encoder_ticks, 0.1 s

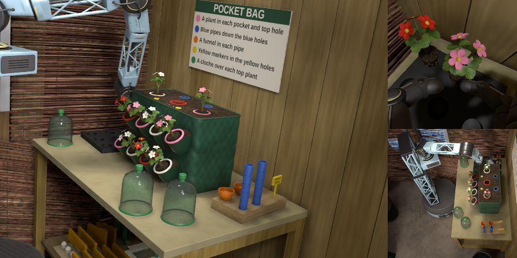R joints 43 71 30 108 -3 -31 48, 801 -156 80, 70 5 -71, 7 -100 0, 26, tips 0 -26 157, 30 125 157, 0 23 160, -30 125 157. Torso joints 611. Camera -953 -1412 682, 84 47 -27, 52 -85 11
2537,2855,2391,3278,2009,1694,2597,26,0,-26,157,30,125,157,0,23,160,-30,125,157,611

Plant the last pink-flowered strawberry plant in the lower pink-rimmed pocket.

2530,2870,2390,3230,2008,1725,2597,24,0,-25,157,30,125,157,0,21,159,-30,125,157,611
